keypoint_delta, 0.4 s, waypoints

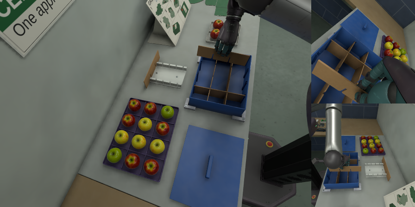R 250 611 589, -5 100 -2, -35 -4 -94, 0, tips 15 37 125, 21 51 126, 4 53 125, -13 50 122, -28 50 110. Base. Camera 770, -11 87 49, 99 13 0

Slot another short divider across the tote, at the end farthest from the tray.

R522506499499501500503501499t501509497i500499499m500500500r501498499l500500500
